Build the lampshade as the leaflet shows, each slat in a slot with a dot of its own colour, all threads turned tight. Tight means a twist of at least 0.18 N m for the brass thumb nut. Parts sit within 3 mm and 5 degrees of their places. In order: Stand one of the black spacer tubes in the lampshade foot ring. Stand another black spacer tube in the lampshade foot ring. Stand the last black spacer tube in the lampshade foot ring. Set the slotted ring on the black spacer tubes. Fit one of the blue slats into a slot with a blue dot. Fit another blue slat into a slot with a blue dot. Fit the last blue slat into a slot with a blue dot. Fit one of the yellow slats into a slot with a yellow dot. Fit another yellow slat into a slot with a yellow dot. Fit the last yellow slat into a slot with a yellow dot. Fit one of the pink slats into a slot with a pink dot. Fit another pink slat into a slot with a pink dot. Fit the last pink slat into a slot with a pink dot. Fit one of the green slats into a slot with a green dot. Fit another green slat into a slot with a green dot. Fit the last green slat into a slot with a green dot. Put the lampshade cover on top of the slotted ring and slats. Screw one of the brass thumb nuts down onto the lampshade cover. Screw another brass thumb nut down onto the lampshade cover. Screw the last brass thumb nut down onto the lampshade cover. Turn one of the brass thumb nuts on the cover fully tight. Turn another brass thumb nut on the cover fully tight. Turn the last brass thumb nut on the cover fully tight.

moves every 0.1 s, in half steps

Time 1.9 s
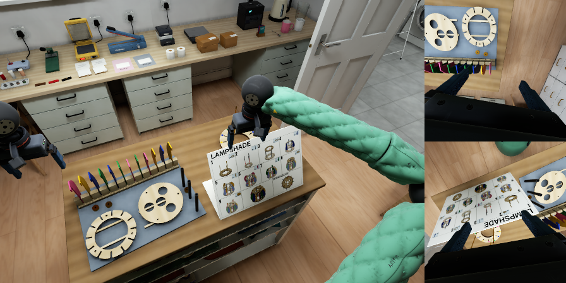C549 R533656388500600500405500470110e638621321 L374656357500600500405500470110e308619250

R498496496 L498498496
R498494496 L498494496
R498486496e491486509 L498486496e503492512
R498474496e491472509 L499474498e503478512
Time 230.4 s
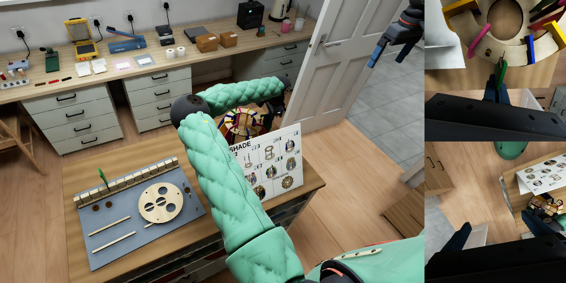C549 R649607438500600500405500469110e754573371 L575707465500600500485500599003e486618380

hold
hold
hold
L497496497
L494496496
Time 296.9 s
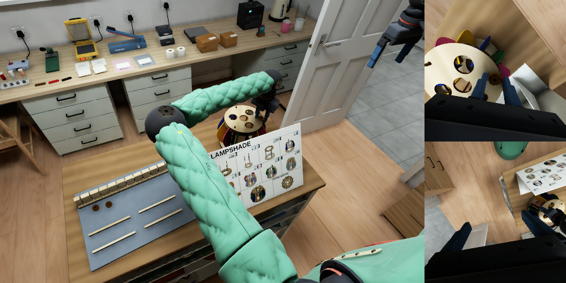C549 R649607438500600500405500469110e754573371 L561695457500600500581500441033e469622372

L499496498500410500500
L499496498500390500500e512506508
L499496498500388500500e512502508
L498496496500386500500
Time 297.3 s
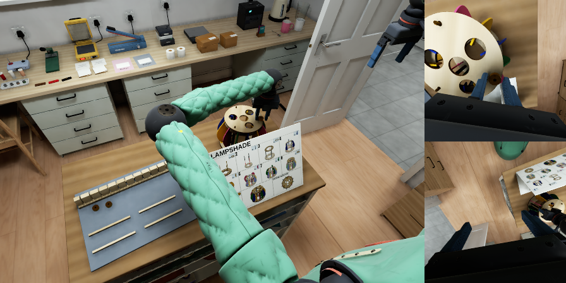C549 R649607438500600500405500469110e754573371 L562694458500600500600500507033e469620372

L498500496500388500500e512508508
L499496498500388500500
L499496498500388500500e512502508
L498496496500386500500e512500508
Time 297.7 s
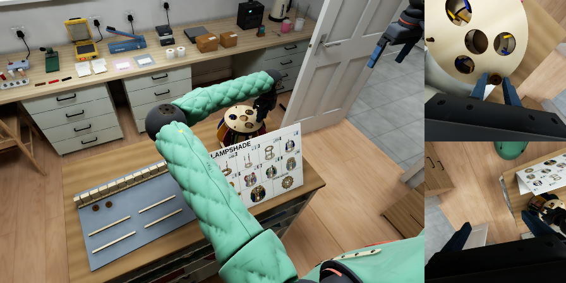C549 R649607438500600500405500469110e754573371 L562695458500600500564500577033e469620372

L498496496500386500500
L498498496500386500500e512504508
L499496498500388500500
L499496498500386500500e515496509
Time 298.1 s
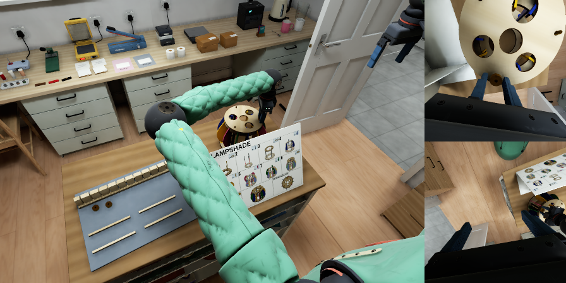C549 R649607438500600500405500469110e754573371 L561694458500600500490500599033e469618372

L498498496499386498500
L499496498499386498500e512502508
L498496496500386500500
L498496496500388500500e516500510
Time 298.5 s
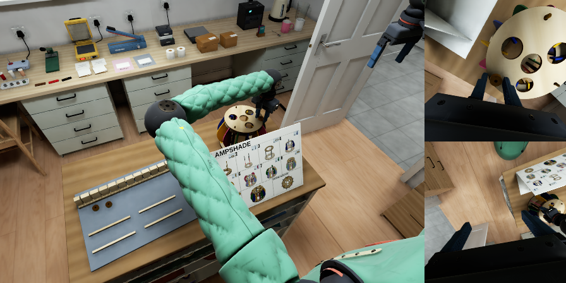C549 R649607438500600500405500469110e754573371 L562694458501600500421500561033e469617372

L498498496500386500500e515498509
L499496498499388498500
L499496498500388500500e515498509
L498498496500386500500
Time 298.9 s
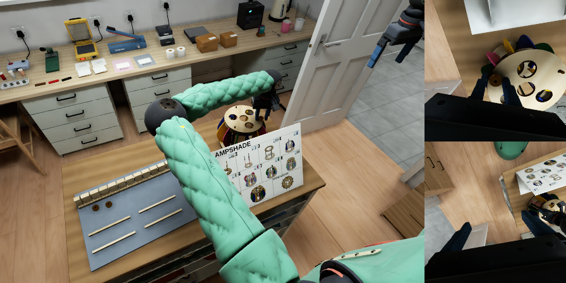C549 R649607438500600500405500469110e754573371 L561695458501600501401501485033e470615372

L498496496500388500500e515496509
L498498496499386498500
L499494498499386498500e518498511
L499498498500386500500
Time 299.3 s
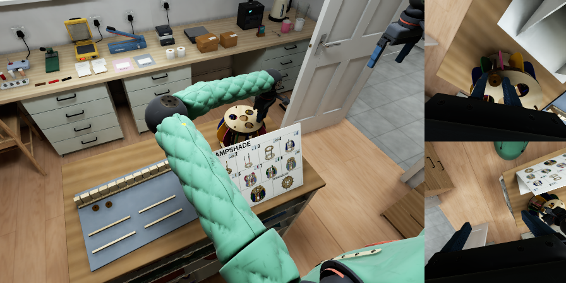C549 R649607438500600500405500469110e754573371 L562695458501600500442500419033e470612372

L499496498500386500500e518494509
L498498496500386500500
L498496496500386500500e518498511
L498498496500406500479
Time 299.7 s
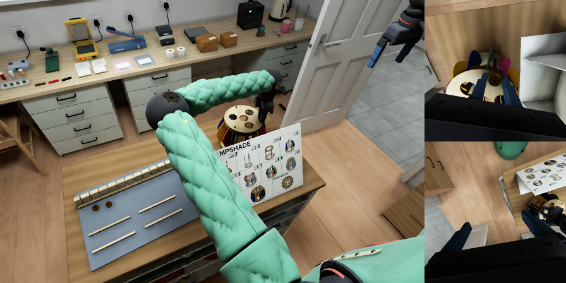C549 R649607438500600500405500469110e754573371 L561695458500600500518500402033e471609372

L499496498500448500500
hold
hold
L498496496500520500500
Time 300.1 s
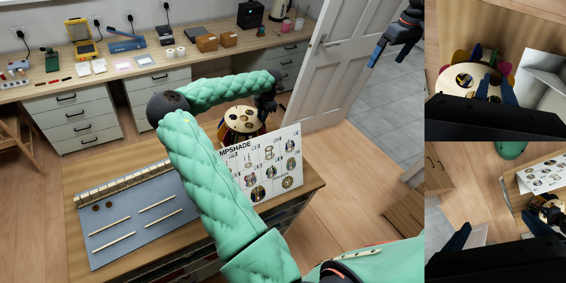C549 R649607438500600500405500469110e754573371 L561695458500600500540500408024e472609372

L498496496502562499500e510512508
L498496496502598499500
L499496498500614500500
L499496498500614500500e511526510
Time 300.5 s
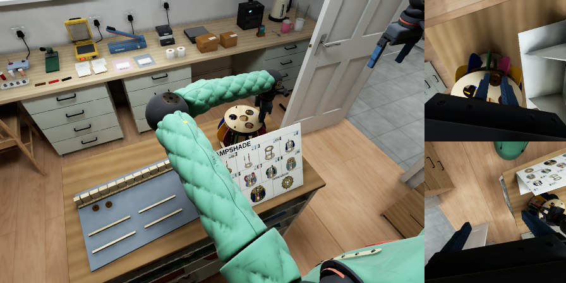C549 R649607438500600500405500469110e754573371 L562695458500600500484500401024e471611372

L498496496500614500500
L498496496502612499500e508522507
L498496496502612499500
L499496498502612499500e510518508
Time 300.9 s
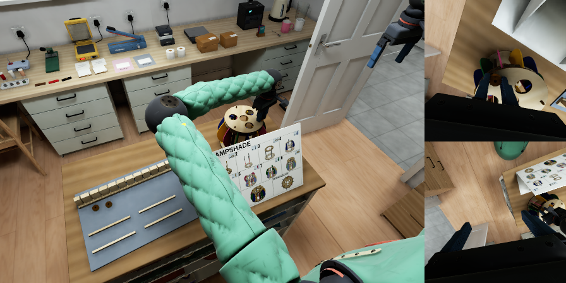C549 R649608438500600500405500469110e754573371 L562695458500600500423500436024e470613372

L499496498502614499500
L499496498502614499500e510520508
L498496496500614500500
L498496496500614500500e510516507
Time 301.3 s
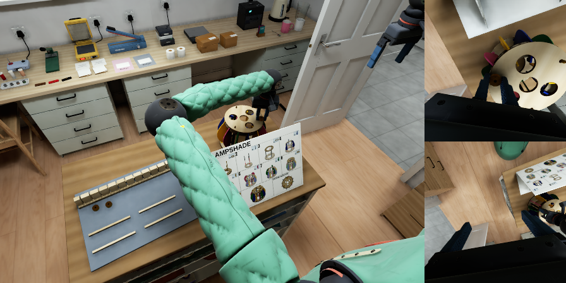C549 R649607438500600500405500469110e754573371 L562695458501600500402501521024e470616372

L500496496500612500500
L500496496502612499500e510520508
L498498496502616499500
L498498496502614499500e513514509
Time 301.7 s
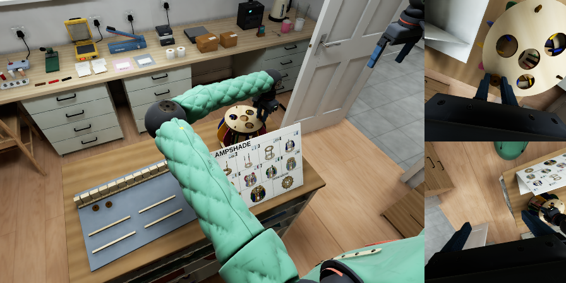C549 R649607438500600500405500469110e754573371 L562695458501600500447501585023e469618372

L498498496500614500500
L498498496500614500500
L498498496502612499500e513514509
L498498496502616499500
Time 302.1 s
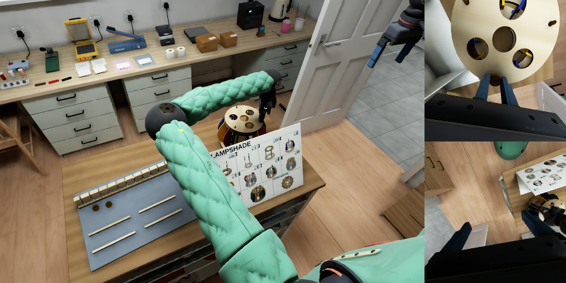C549 R649607438500600500405500469110e754574371 L562695458501600499524500597023e469619372

L498498496502614499500
L498498496502614499500e513514509
L499498498502612499500
L499498498502612499500
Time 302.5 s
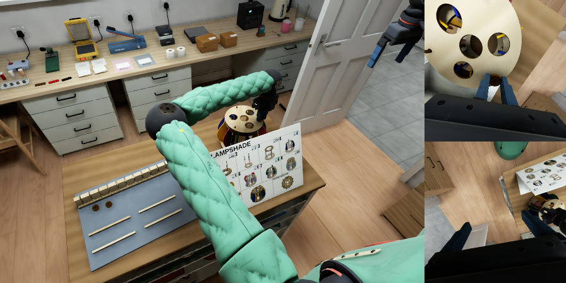C549 R649607438500600500405500469110e754573371 L562695458500600499587500549023e469620372

L498498496502614499500e510518507
L497498497502614499500
L497498497502612499500e510510507
L497498497502610499510
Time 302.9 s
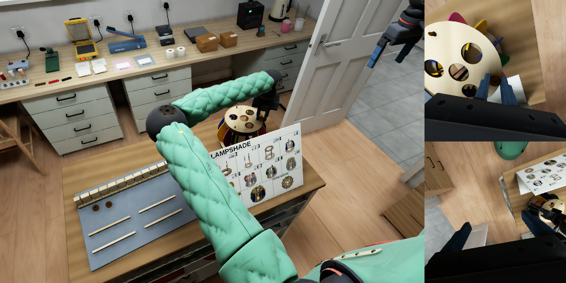C549 R649608438500600500405500469110e754573371 L562695458500600499596500472023e469621372

L497498497502578499500
L498498496502536499500
hold
L499496498
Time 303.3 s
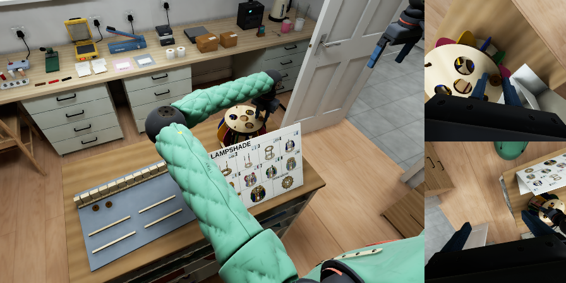C549 R648607438500600500405500469110e754573371 L561695458500600500580500440033e469622372

hold
hold
hold
hold
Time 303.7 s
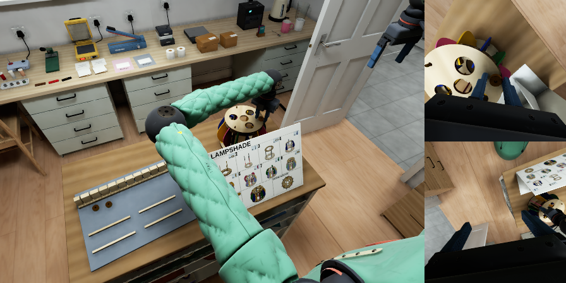C549 R649607438500600500405500469110e754573371 L562695458500600500580500441033e469622372

L496476495
L490454492500496500500e503482501
L463440477500484500500e480468485
L436446461500468500500
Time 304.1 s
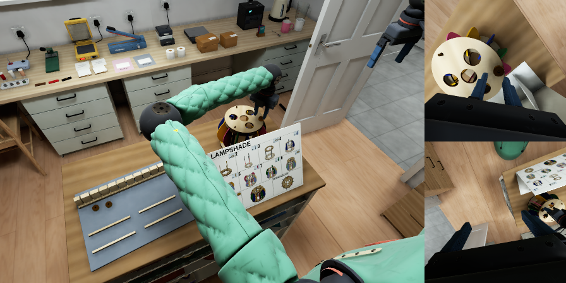C549 R649608439500600500405500469110e754573371 L557687455500600500585500447033e466617370

L405462447500454500500
L390480438500446500500e421498439
L385496436497444499500e421500433
L384498435497444499500e423498428
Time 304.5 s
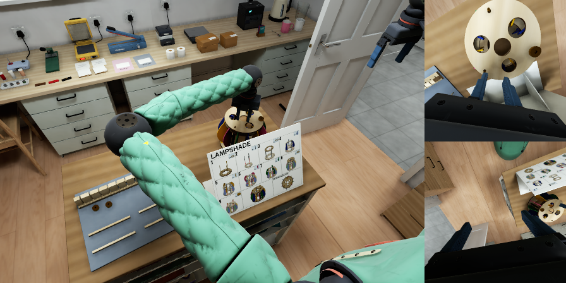C549 R648607438500600500405500469110e754573371 L535683443500600500598500482033e448614355

L389500437500446500500e429502427
L388498435500444500503e427508419
L387496436498444501500e434504418
L383498433498444501500e436506413
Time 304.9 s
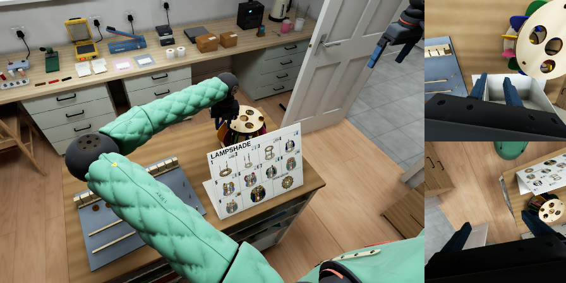C549 R649608438500600500405500469110e754574371 L512684431500600500598500521036e432614337

L384498435500444500500e443506414
L384496435500444500500e446506411
L384498435498444501500e449510409
L387498436498444501500e457508412
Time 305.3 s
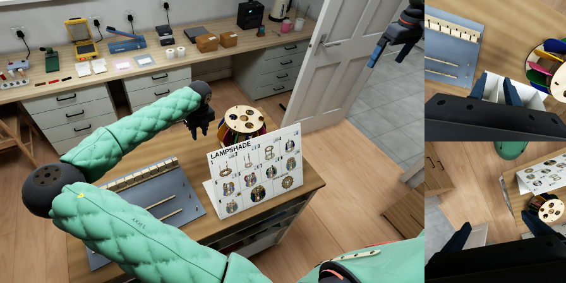C549 R648607438500600500405500469110e754574371 L488683417500600500581500558036e419614315

L387498436500446500500e459512407
L387498437500446500500e464512409
L385494436500444500500e469510409
L386498434498444501500e473508409
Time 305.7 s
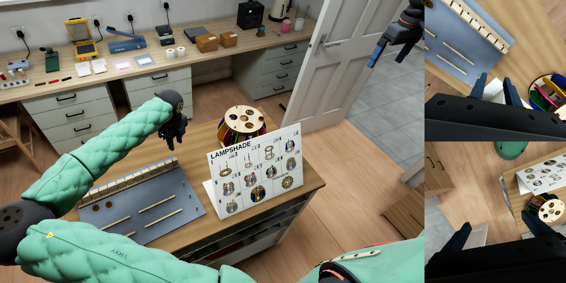C549 R648607438500600500405500469110e754574371 L468683407500600500557500582036e410616294

L386498434498444501500e478512413
L387498437500446500503e483512415
L387498436500444500500e487510420
L387498436498444501500e490512421
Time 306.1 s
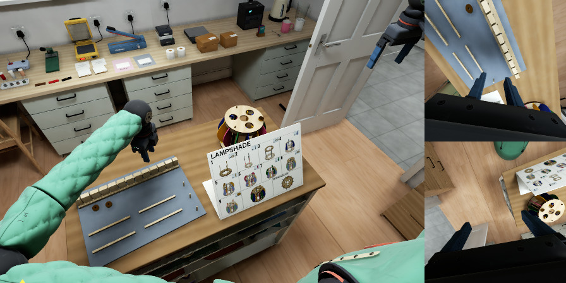C549 R648607438500600500405500469110e754574371 L442684392501600500516500599039e406618273

L387494436498444501500
L387498436499444503500
L387498436501444502500
L390498438500444500500
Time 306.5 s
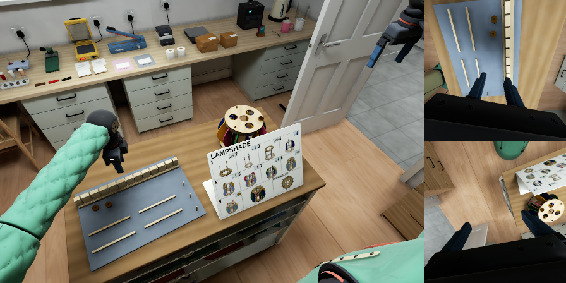C549 R648607438500600500405500469110e754574371 L418684379500600500475500597039e405621255

L392506438500442500500e503506448
L401520442499444503500
L424548456499460503500
L451578470500480500500
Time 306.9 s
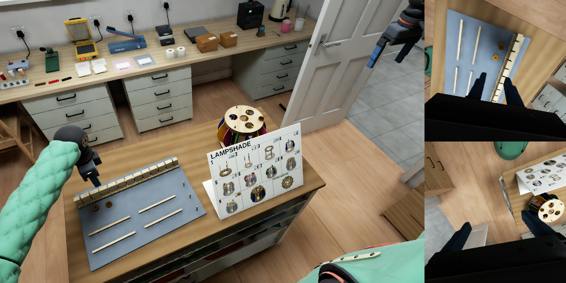C549 R648607438500600500405500469110e754574371 L399691369500600500445501583039e405623243

L481596487500494500500
L496604495
L504608498
L504606498e496512535
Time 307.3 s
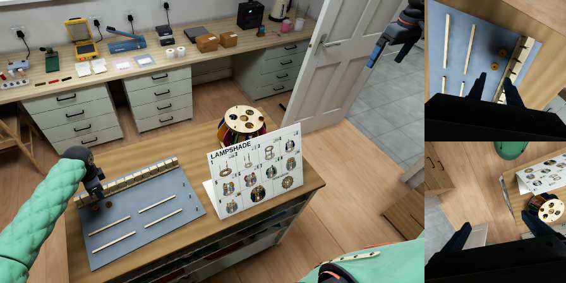C549 R648607438500600500405500469110e754574371 L397714368501600499444501583039e405627244

L504592498e497510537
L504574498e498510534
L503552497
L504530498
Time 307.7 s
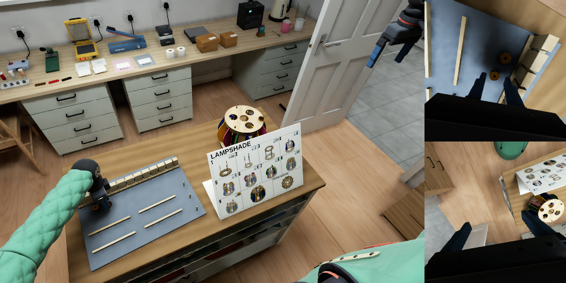C549 R648607438500600500405500469110e754574371 L397728368500600499444501583039e405629248

L502512499
L502500499
hold
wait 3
L504496500
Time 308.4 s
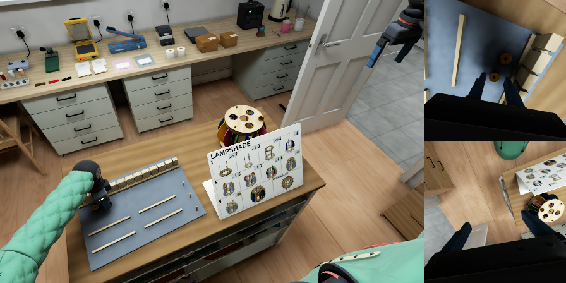C549 R648607438500600500405500469110e754574371 L397730368500600500444501583039e405629249

L507496501
hold
hold
hold
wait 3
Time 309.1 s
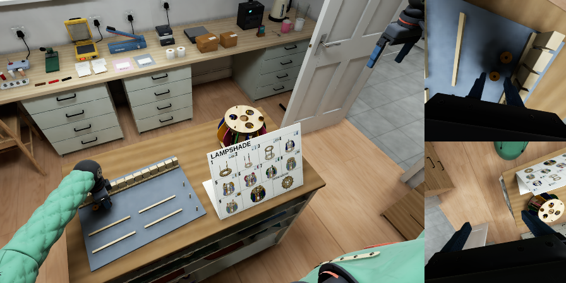C549 R648607438500600500405500469110e754574371 L398730368500600500444501583039e405629249

L504500498501488502500
L504506500501476502500
L506514499500470500500
L506518499500472500495
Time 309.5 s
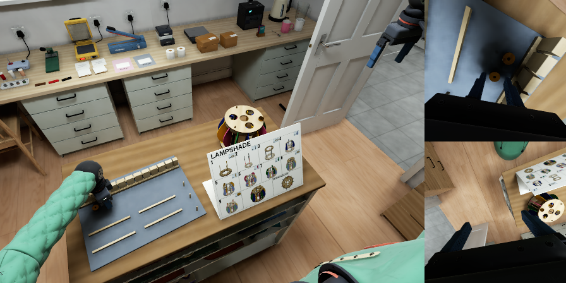C549 R648607438500600500405500469110e754574371 L398731368500600500433500574039e405630250

L504518498500482500500
L504516498
L502508499
hold
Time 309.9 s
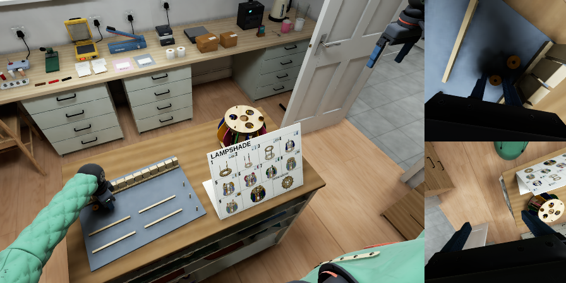C549 R648607438500600500405500469110e754574371 L399735368500600500427500569034e405631251

hold
L504496498501500502478
hold
hold
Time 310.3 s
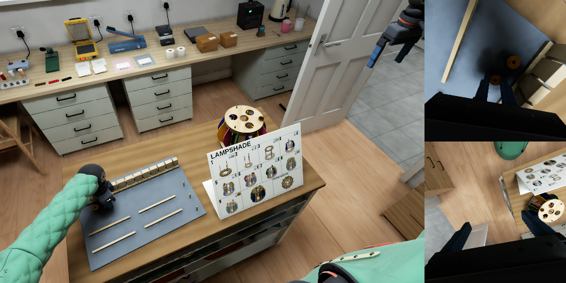C549 R648607438500600500405500469110e754574371 L399735368499600500427500569023e405631251

hold
hold
hold
L501474497
L501448497
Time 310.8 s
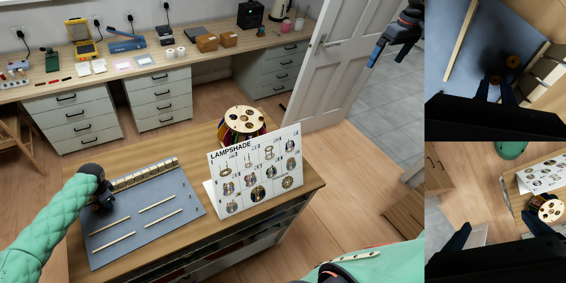C549 R648607438500600500405500469110e754574371 L398733368499600500427499569023e405630250

L502416499
L504394500e498478492
L504380498
L504374498
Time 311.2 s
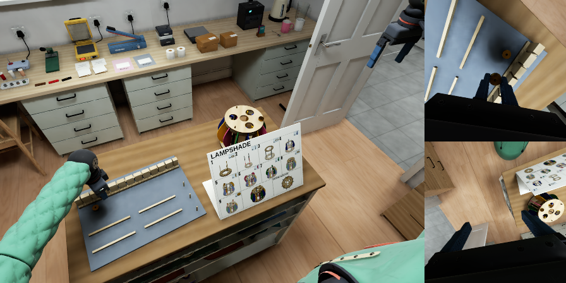C549 R648607438500600500405500469110e754574371 L399712368499600500427499569023e405627245

L502374499499500498500
L505378502
L512382508500498500500
L526392519500490500500
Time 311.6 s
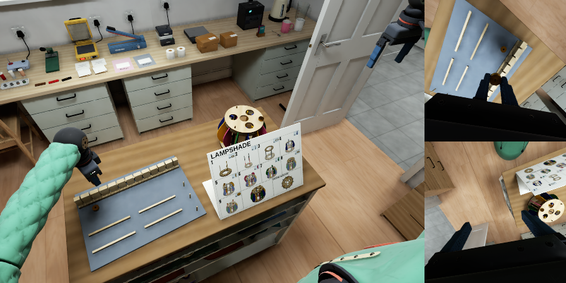C549 R648607438500600500405500469110e754574371 L400687369500600501427499568023e406624242

L554426541500470500500e497476556
L582460563500452500500
L600484577498442501500
L603496580500440500500
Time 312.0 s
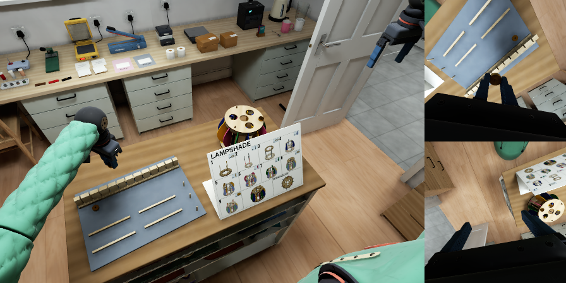C549 R648607438500600500405500469110e754574371 L416680382499600500408500540023e405620254

L606498581500440500500
L605498579502440499500e508482609
L607496578502440499500
L602496578502440499500
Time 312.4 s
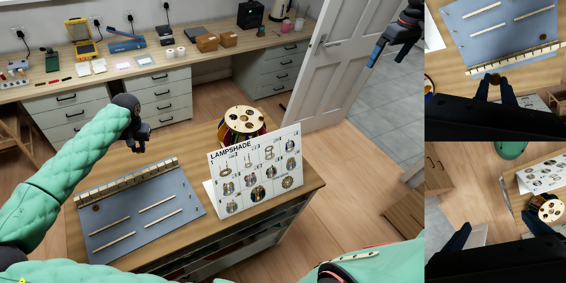C549 R648607438500600500405500469110e754574371 L437681399499600500400499498023e406617273

L603498580502440499500
L603498580500442500500e528490623
L603498580500442500500e534484621
L602498578502442499500e539484618
